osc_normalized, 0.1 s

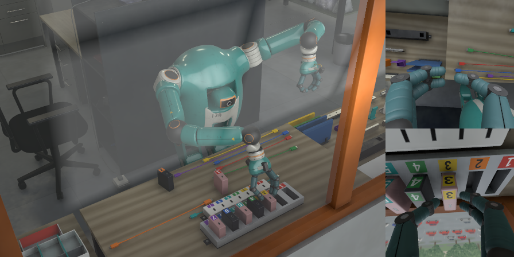R 681 -190 89, 42 2 -91, 0 100 3, 37, tips 0 -28 145, 12 26 147, -12 26 147. L 400 283 246, 15 0 -99, 0 -100 0, 14, tips 0 16 130, 12 -15 131, -12 -15 131. Base. Camera 1614 -1067 1233, -71 43 -55, 54 84 -4

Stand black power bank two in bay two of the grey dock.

[-0.036, -0.022, 0.056, 0.001, 0.015, 0.013, 0.42, 0.000, 0.000, 0.000, 0.000, 0.000, 0.000, 0.000, 0.000, 0.000, 0.000, 0.000, 0.000, 0.000, 0.000, 0.000, 0.77, 0.000, 0.000, 0.000, 0.000, 0.000, 0.000, 0.000, 0.000, 0.000, 0.000, 0.000, 0.000]
